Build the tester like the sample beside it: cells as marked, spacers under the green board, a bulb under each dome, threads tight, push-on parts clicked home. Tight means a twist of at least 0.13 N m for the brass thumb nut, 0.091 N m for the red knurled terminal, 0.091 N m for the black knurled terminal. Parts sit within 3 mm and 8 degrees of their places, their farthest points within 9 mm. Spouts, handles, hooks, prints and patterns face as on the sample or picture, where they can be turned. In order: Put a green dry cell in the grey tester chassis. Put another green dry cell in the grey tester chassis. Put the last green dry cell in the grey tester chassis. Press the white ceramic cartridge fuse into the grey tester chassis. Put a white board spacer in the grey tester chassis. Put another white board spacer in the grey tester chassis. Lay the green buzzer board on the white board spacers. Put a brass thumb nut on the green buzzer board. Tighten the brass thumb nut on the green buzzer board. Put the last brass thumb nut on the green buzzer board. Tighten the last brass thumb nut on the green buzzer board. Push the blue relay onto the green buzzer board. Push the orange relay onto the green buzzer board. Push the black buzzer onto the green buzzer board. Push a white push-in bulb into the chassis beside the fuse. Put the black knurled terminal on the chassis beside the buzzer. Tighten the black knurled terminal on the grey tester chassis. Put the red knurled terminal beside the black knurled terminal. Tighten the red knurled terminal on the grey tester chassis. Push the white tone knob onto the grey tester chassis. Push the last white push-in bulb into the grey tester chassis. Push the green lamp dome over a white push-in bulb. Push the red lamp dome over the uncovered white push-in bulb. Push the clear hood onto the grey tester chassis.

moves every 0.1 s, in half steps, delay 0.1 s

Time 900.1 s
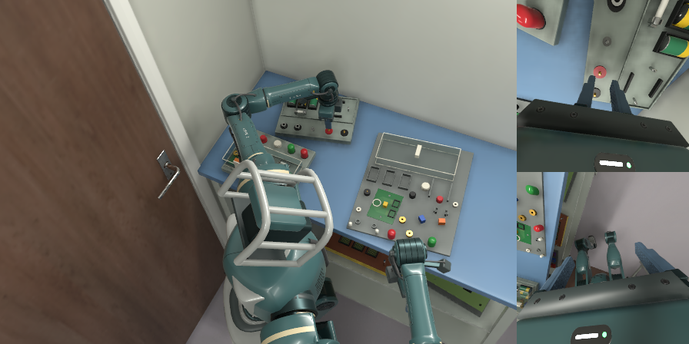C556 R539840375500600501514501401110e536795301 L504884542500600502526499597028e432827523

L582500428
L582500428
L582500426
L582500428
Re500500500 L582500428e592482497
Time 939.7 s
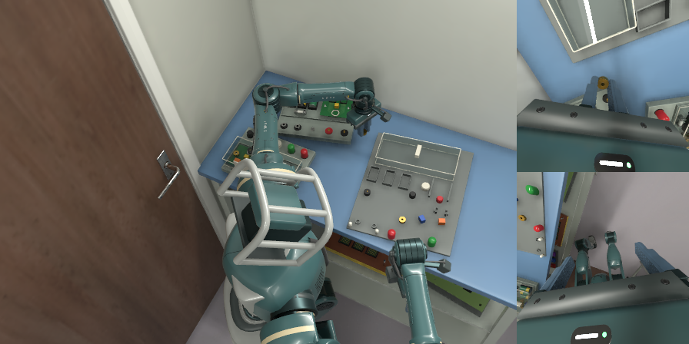C556 R539840375500600501514501401110e536794301 L529882532500600499422500438019e455824527

L470500599500452500500
L470500599500458500500
L475502589502472500500
L480504575502488500500
L487506553
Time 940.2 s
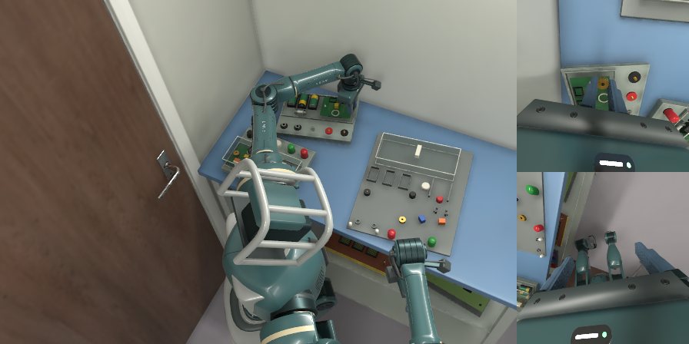C556 R539840375500600501514501401110e536794301 L522882558500600500450500414019e453823527

L492506532
L495504514
hold
L500500500500498500500
hold
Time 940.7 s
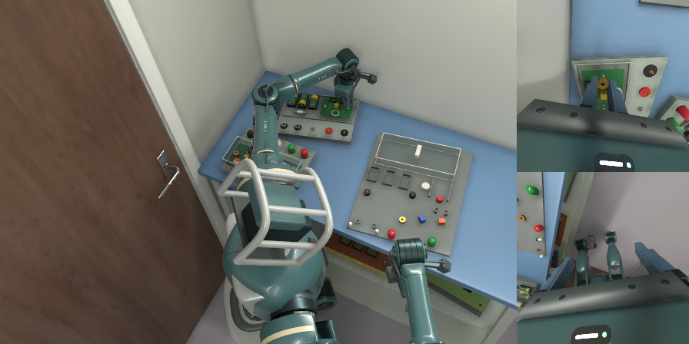C556 R539840375500600501514501401110e536794301 L520883564500600500450500414019e455824527

hold
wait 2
Re498510502 L500506498e500514500
L498514498500500502500
L498520500
L500520500
